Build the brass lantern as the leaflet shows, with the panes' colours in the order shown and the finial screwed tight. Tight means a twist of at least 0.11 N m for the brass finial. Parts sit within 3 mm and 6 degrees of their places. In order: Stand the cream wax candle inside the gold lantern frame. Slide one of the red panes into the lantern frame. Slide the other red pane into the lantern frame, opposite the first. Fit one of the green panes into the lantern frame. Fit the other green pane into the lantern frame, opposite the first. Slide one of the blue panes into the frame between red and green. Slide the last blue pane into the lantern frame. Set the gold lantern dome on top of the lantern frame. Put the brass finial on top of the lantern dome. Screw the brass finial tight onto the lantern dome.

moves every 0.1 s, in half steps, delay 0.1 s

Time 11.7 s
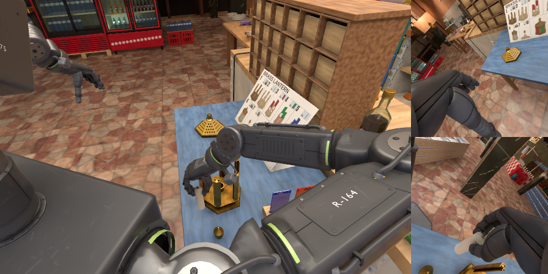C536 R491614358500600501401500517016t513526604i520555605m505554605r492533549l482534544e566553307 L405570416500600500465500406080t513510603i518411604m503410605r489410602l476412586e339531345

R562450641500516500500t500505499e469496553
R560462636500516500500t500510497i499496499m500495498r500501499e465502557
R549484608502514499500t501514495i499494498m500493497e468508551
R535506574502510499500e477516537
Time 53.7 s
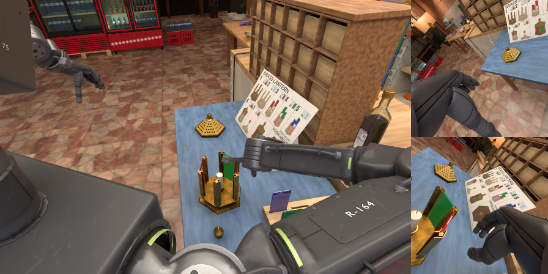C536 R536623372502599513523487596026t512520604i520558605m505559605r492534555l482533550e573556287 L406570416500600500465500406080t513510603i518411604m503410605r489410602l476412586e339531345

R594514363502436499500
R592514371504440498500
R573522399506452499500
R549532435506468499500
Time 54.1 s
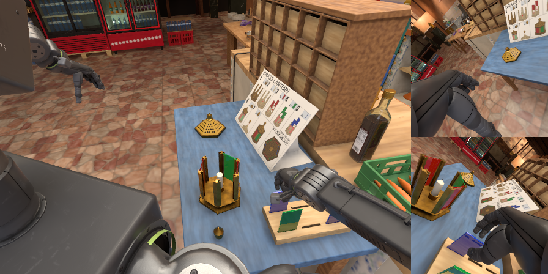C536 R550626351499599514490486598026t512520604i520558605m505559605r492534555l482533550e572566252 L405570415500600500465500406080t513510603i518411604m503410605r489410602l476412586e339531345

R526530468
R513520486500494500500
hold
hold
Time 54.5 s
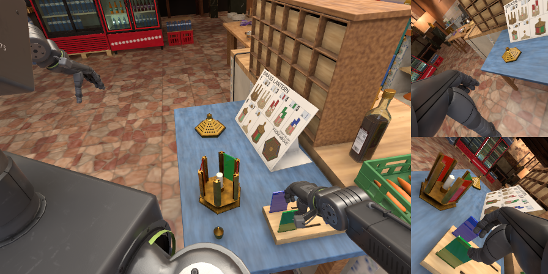C536 R553630347498599516483484597026t512520604i520558605m505559605r492534555l482533550e571567248 L406570416500600500465500406080t513510603i518411604m503410605r489410602l476412586e340531345

hold
hold
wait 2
R496498500
R496498500
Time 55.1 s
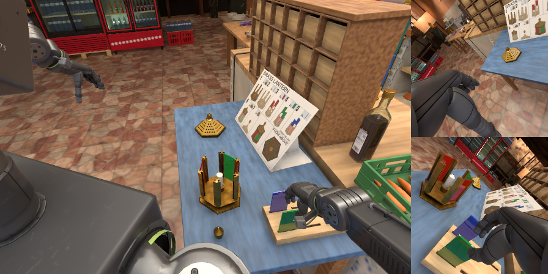C536 R554630347498599516483484597026t512520604i520558605m505559605r492534555l482533550e571567248 L406570416500600500465500406080t513510603i518411604m503410605r489410602l476412586e340531345

hold
hold
hold
R500514500t501504500i500496500m500496500
R500530500i500498500m500499500
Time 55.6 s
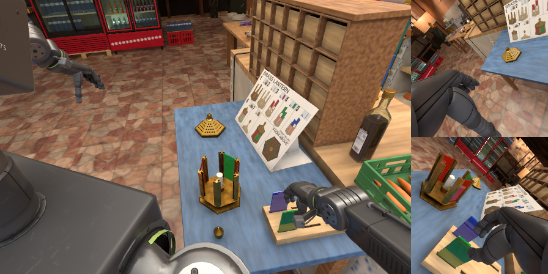C536 R553630347498599516483484597026t512520604i520558605m505559605r492534555l482533550e571567248 L405570416500600500465500406080t513510603i518411604m503410605r489410602l476412586e339531345

R502540499t500502500m500499500
R502540499500498500500t500501500i500499500m500499500
R502528499t500505498i500497499m500497499r500500499l501500499
Rt501500500i500499500m500501500r500499500l501500500
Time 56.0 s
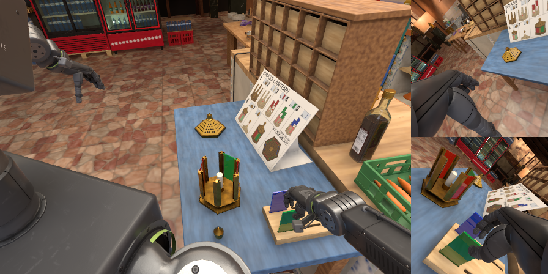C536 R554636348498599516482484597020t513524604i520556605m505556605r492534555l482533550e572567251 L405570416500600500465500406080t513510603i518411604m503410605r489410602l476412586e339531345

R499504498t500504500i500498500m500499500
Rt501507498i499497499m500497499r499500498l500500498
Rt500498500i500501500m500499500r499500500l500500501
Ri500502501m500500501r500500501l500500501
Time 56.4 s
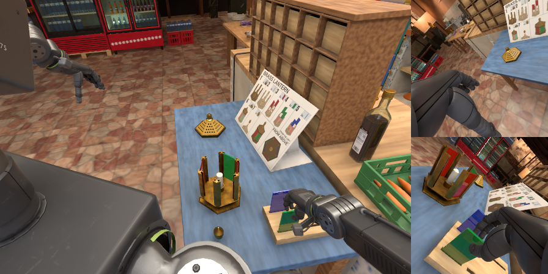C536 R553637348497599515482484597011t513530603i519552604m505554604r492534554l482533549e572567252 L405570416500600500465500406080t513510603i518411604m503410605r489410602l476412586e339531345

Rt499499502i501498501m500497501
R499500498i500496500
Rt500504500i500494500m500495500
Rt500506500i500494500m500495500
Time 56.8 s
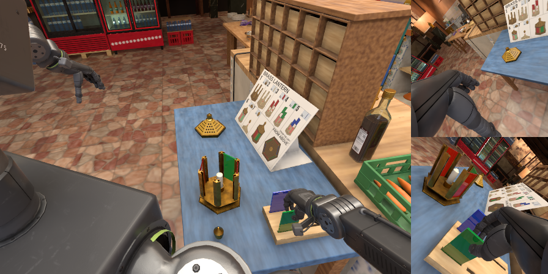C536 R554637348497599515482484597011t513527605i520551605m505551605r492534556l482533550e572567252 L405570416500600500465500406080t513510603i518411604m503410605r489410602l476412586e339531345

R499500498i500495500m500495500
Rt500504500i500494500m500495500
Rt500505500i500495500m500495500
Rt500503499i499498499m500499499
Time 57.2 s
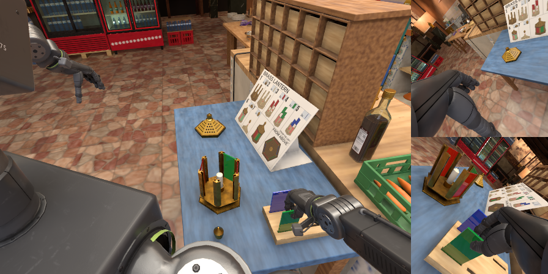C536 R553637348498599516482484597002t513531605i521546606m505546606r492534556l482533550e572567252 L405570416500600500465500406080t513510603i518411604m503410605r489410602l476412586e339531345

R499486498t501508497i499496498m500498498r500500499l500500499
R499464498t501513495i498495497m500497497r500500497l500500498
R498428501501500502500t502515494i499496497m500496498
R495390503501502502500m500497499r500500497l501500498
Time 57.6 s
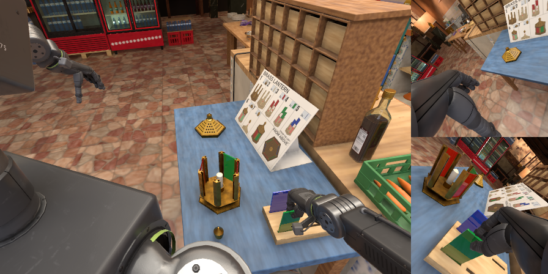C536 R554634348498599515482485597000t512531605i520544606m505544604r492534554l482533549e571567250 L406570416500600500465500406080t513510603i518411604m503410605r489410602l476412586e339531345

R491362512500506500500i499495497l501500498
R481350524500510500500t502512496r500500498
R467358548500518500500m499495497r500500498l500500498
R449378575500528500500
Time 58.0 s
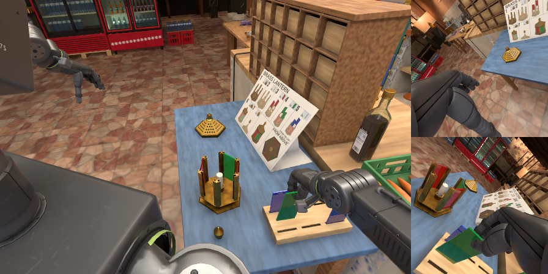C536 R552613350498599516486484598000t513533604i520545605m505546605r492533551l483533546e571565249 L405570415500600500465500406080t513510603i518411604m503410605r489410602l476412586e340531345

R430410599500538500500r500500498l500500498
R412442611500546500500
R390466609502552499500
R370478592504558498500r500501499l500501499
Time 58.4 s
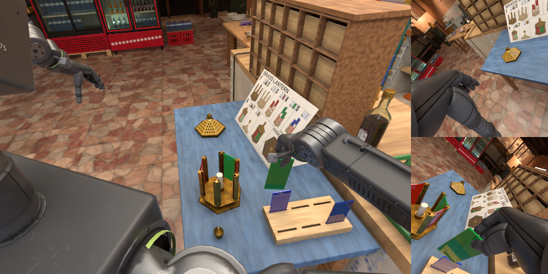C536 R541599366501599514507486599000t513533604i520545605m505545604r492533549l482533544e574556273 L406570416500600500465500406080t513510603i518411604m503410605r489410602l476412586e340531345

R353482568504558498500e449426709
R340482545504558500500e411400707
R336482525503556501500m500496499r499501499l500501499e368356689
R339484509502554499500e323330661
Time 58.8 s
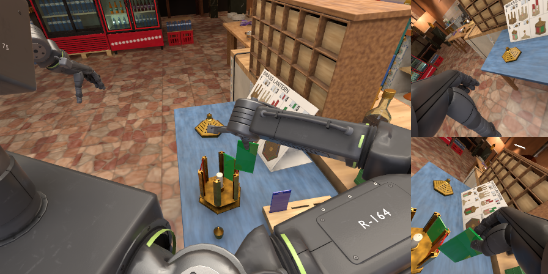C536 R518596377506599514538485591000t513533604i520545605m505545604r492534548l482534544e563542307 L406570416500600500465500406080t513510603i518411604m503410605r489410602l476412586e339531345

R365494498501546497500e315346620
R403510493501534497500e345392579
R443518492502522499500t501511496r500501499e398444546
Re447478524
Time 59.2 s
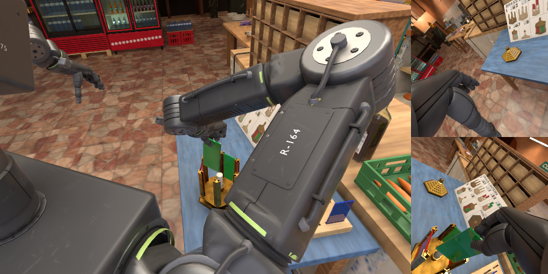C536 R496596378510599513559484579000t513533604i520545605m505546605r491535547l482535543e537521323 L405570416500600500465500406080t513510603i518411604m503410605r489410602l476412586e339531345

hold
hold
hold
hold
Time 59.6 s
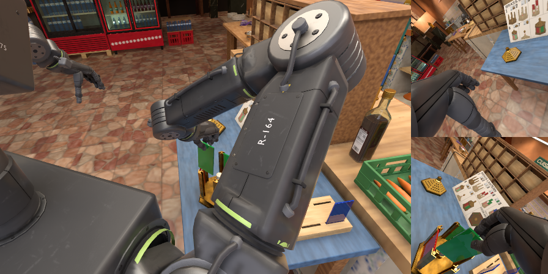C536 R495598378510599513561484577000t512533604i520545605m505546605r491536547l482535543e534520324 L406570416500600500465500406080t513510603i518411604m503410605r489410602l476412586e339531345

hold
hold
hold
hold
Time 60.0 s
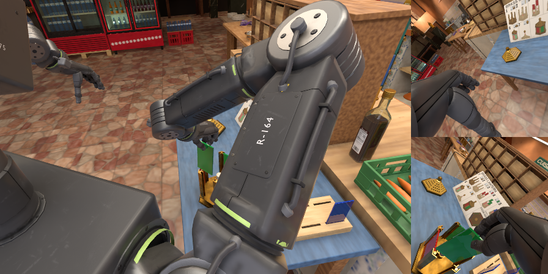C536 R494598378510599513561484578000t512533604i520545605m505546605r491536547l482535543e534520324 L405570416500600500465500406080t513510603i518411604m503410605r489410602l476412586e339531345

hold
R502500495
hold
R503498494i498493497m500495497
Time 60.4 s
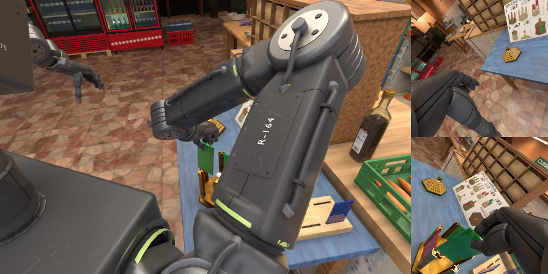C536 R494598377510599513561484578000t512533604i520545605m505546605r491536547l482535543e535520324 L405570416500600500465500406080t513510603i518411604m503410605r489410602l476412586e339531345

hold
R503498496
hold
hold
R501500497497500499500
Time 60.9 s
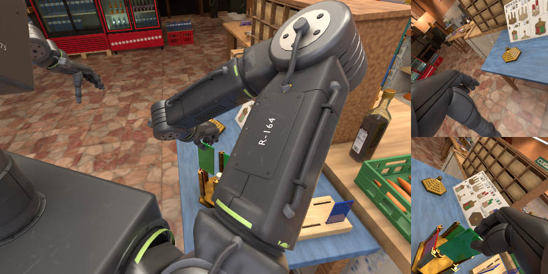C536 R495598377510599513561484578000t512533604i520545605m505546605r491536547l482535543e535520324 L405570416500600500465500406080t513510603i518411604m503410605r489410602l476412586e339531345

R502500499492502498500e486492503
R500500500489504497500e477486503
R500500500486506496500e471482504
R500500500489506497500e471484504
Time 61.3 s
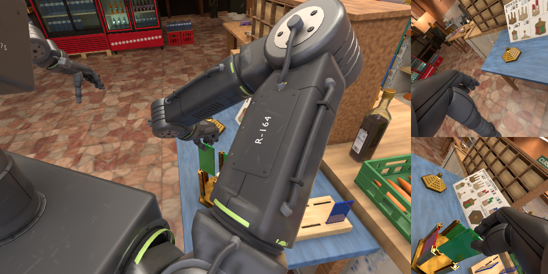C536 R495598377512599507562487577000t512533604i520545605m505546605r491536547l482535543e532519324 L405570416500600500465500406080t513510603i518411604m503410605r489410602l476412586e339531345

R502504499489504497500e472486504
R502508499e475486504
R502508499e477488503
R501510497e481492503
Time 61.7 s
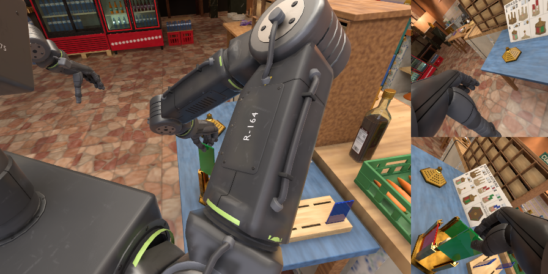C536 R495599378514599502563489577000t512533604i520545605m505546605r491536547l482535543e528516325 L405570416500600500465500406080t513510603i518411604m503410605r489410602l476412586e339531345

R501512497
R501512497
R501512497
R503512496
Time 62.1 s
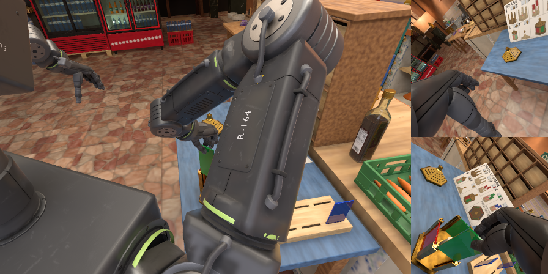C536 R495601378514599502563489577000t512533604i520545605m505546605r491536547l482535543e526516325 L405570416500600500465500406080t513510603i518411604m503410605r489410602l476412586e339531345

R503512496
R503510496
R501506497
hold
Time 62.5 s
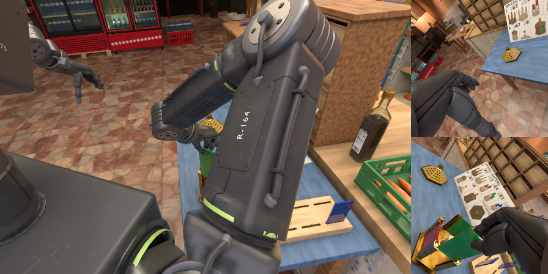C536 R495603378514599502563490577000t512533604i520545605m505546605r491536547l482535543e526517326 L405570416500600500465500406080t513510603i518411604m503410605r489410602l476412586e339531345

hold
hold
R500512496500502500500
R500528496
R500552496
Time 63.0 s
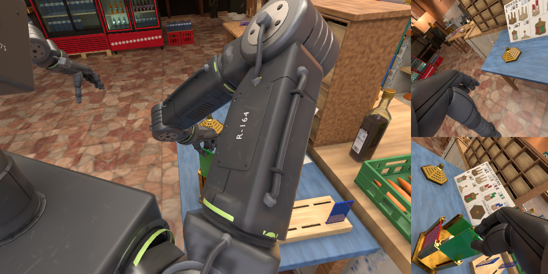C536 R495605377514599502564490576000t512533604i520545605m505546605r491536547l482535543e526518327 L405570416500600500465500406080t513510603i518411604m503410605r489410602l476412586e339531345

R501570497500502500500e484540538
R501586497e481550544
R501594497e480558547
R502592495e483560543
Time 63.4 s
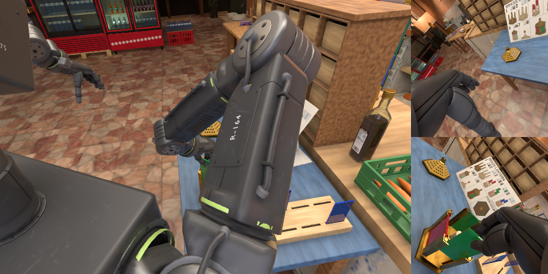C536 R494618378514599502564490576000t512533604i520545605m505546605r491536547l482535543e523525334 L405570416500600500465500406080t513510603i518411604m503410605r489410602l476412586e339531345

R502580495
R502562495
R501542497t502512495i499494498m500496498
R501524497
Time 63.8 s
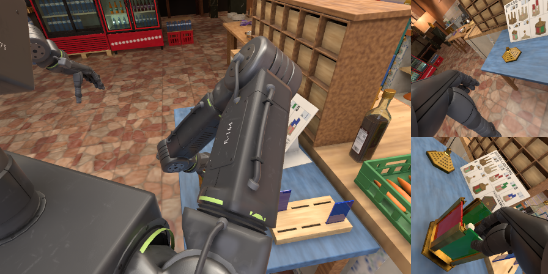C536 R495630377514599502564490576000t512533604i520545605m505546605r491536547l482535543e521533339 L405570416500600500465500406080t513510603i518411604m503410605r489410602l476412586e339531345

hold
hold
hold
Rt502509497i499495498
R501496497t501503499i499498499m500499499
